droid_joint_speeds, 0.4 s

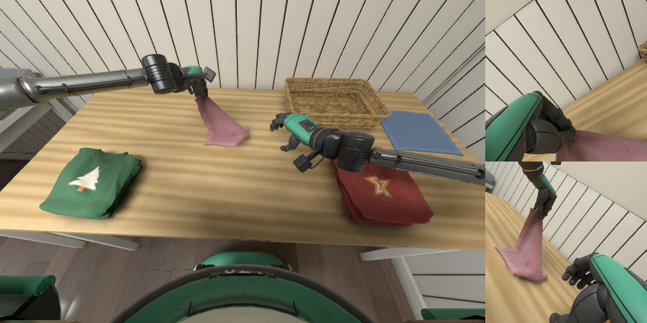R joints 76 72 -93 132 5 -34 78, 474 -114 130, 40 26 -88, 79 39 47, 53, tips 15 13 125, 21 80 125, 4 81 125, -13 81 122, -28 83 109. L joints 99 48 -102 100 37 -46 78, 639 134 173, 32 -13 -94, -94 5 -33, 0, tips 13 -44 124, 21 -49 125, 1 -53 127, -13 -47 122, -27 -49 110. Torso joints 258. Base. Head 0 49. Camera 124 0 500, 57 0 -82, 0 -100 0

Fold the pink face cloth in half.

[0.14, -0.23, 0.00, -0.06, 0.42, -0.27, -0.15, 0.47, 0.000, 0.003, 0.000, 0.000, -0.003, 0.000, 0.000, -0.003, 0.000, 0.000, 0.000, 0.000, 0.000, -0.003, 0.000, -0.09, -0.02, -0.02, -0.28, 0.14, 0.11, -0.13, 1.00, 0.000, 0.000, 0.000, 0.000, 0.000, 0.000, 0.000, 0.000, 0.000, 0.000, 0.000, 0.000, 0.000, 0.000, 0.000, 0.000, 0.000, 0.000, 0.000, 0.00, 0.00]
